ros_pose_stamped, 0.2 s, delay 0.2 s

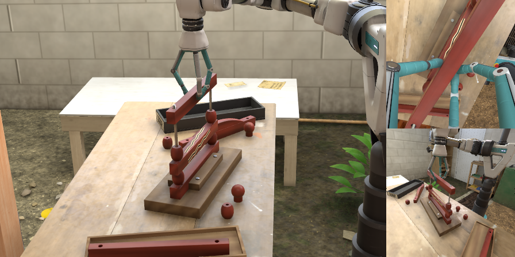R 514 -233 1004, 0 0 -100, -94 35 0, 17, tips 0 -21 198, 4 11 195, -4 11 195. Base. Camera 494 1457 1612, 2 -92 -39, -100 0 -4
pose: {position: {x: 0.5142, y: -0.2333, z: 1.0042}, orientation: {x: -0.568, y: 0.823, z: -0.001, w: 0.001}}
gripper: {position: 0.0171}
thumb: {thumb_x: 0.0000, thumb_y: -0.0211, thumb_z: 0.1978}
index: {index_x: 0.0036, index_y: 0.0113, index_z: 0.1946}
middle: {middle_x: -0.0038, middle_y: 0.0113, middle_z: 0.1950}
base: {forward: 0.0000, left: 0.0000, turn_left: 0.000}

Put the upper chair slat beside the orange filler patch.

pose: {position: {x: 0.5140, y: -0.2341, z: 1.0105}, orientation: {x: -0.568, y: 0.823, z: -0.001, w: 0.000}}
gripper: {position: 0.0405}
thumb: {thumb_x: 0.0000, thumb_y: 0.0182, thumb_z: 0.1819}
index: {index_x: -0.0263, index_y: -0.0148, index_z: 0.1746}
middle: {middle_x: 0.0271, middle_y: -0.0159, middle_z: 0.1740}
base: {forward: -0.0001, left: 0.0000, turn_left: 0.000}
